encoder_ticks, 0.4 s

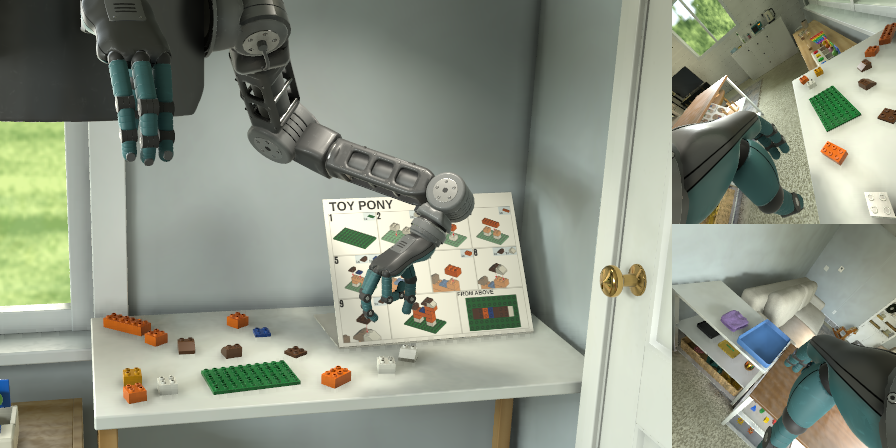R joints 95 28 -78 88 -118 86 -121, 632 -72 1355, 0 0 -100, 100 0 0, 96, tips 15 -12 123, 21 106 124, 4 106 125, -13 107 122. L joints -46 20 45 105 76 -99 -119, 106 480 933, 1 -1 -100, -9 100 -1, 56, tips 15 -11 125, 24 -82 126, 6 -82 125, -10 -40 67. Torso joints 636. Base. Camera 1579 -300 1535, -88 40 -26, 41 91 3
3127,2363,1161,3055,705,3021,670,96,15,-12,123,21,106,124,4,106,125,-13,107,122,1520,2270,2559,3247,2911,923,691,56,15,-11,125,24,-82,126,6,-82,125,-10,-40,67,636,0,0,2048

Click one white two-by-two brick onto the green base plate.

3127,2363,1161,3054,705,3021,669,96,15,-12,123,21,106,124,4,106,125,-13,107,122,1492,2333,2479,3094,2855,954,407,56,15,-11,124,24,-83,126,7,-82,125,-10,-40,67,636,0,0,2048
